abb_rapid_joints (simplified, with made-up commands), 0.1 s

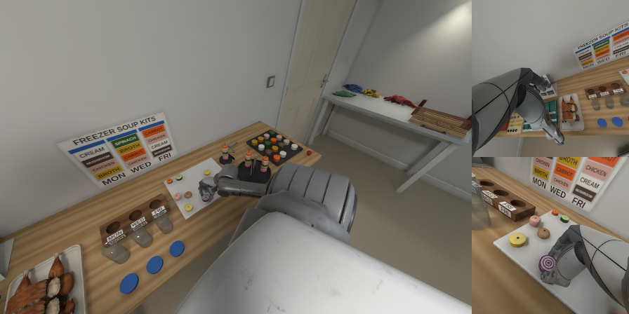R joints -12 41 -12 111 33 -47 32, 479 -394 29, 3 29 -96, 100 -10 0, 23, tips 14 22 134, 16 75 135, 7 47 79, -11 44 70. L joints 112 67 -61 113 -87 97 -107, 473 119 636, 0 0 -100, -100 0 0, 104, tips 9 10 133, 25 -112 135, 6 -113 135, -11 -113 131. Torso joints 920. Base. Head -59 43. Camera 97 -72 764, 37 -63 -68, -86 -51 0
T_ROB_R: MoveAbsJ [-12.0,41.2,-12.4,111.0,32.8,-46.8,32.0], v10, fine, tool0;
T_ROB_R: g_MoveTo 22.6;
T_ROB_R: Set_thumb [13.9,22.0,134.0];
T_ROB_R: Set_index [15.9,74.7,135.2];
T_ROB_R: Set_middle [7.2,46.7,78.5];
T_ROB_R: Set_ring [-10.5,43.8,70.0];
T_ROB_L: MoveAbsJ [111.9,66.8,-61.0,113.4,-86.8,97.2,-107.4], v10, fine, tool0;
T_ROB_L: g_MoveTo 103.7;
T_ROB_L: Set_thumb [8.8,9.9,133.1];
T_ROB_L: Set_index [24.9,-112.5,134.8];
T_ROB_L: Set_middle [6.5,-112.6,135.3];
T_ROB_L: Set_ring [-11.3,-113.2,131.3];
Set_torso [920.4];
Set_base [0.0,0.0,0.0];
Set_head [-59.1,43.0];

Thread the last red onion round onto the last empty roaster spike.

T_ROB_R: MoveAbsJ [-12.2,41.7,-12.1,111.9,33.0,-47.5,32.4], v40, fine, tool0;
T_ROB_R: g_MoveTo 7.6;
T_ROB_R: Set_thumb [13.9,30.0,133.0];
T_ROB_R: Set_index [17.1,68.6,134.6];
T_ROB_R: Set_middle [7.2,46.7,75.5];
T_ROB_R: Set_ring [-10.5,43.8,67.0];
Set_base [-0.1,0.1,0.0];
